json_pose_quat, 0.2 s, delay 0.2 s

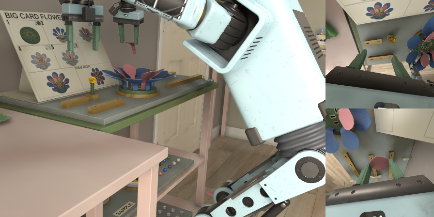R 566 -82 993, 8 -23 -97, 99 12 6, 50. L 485 292 991, 0 0 -100, -36 -93 0, 71. Base. Camera -219 1121 1085, 44 -86 -25, -88 -47 5
{"right": {"position": [0.566, -0.082, 0.993], "rotation": [0.110, 0.662, 0.739, -0.060], "gripper": 0.050}, "left": {"position": [0.485, 0.292, 0.991], "rotation": [0.002, 0.983, -0.186, -0.002], "gripper": 0.071}, "base": [0.000, 0.000, 0.000]}

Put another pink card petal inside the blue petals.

{"right": {"position": [0.510, 0.000, 1.002], "rotation": [0.042, 0.677, 0.735, -0.001], "gripper": 0.048}, "left": {"position": [0.484, 0.292, 0.991]}}
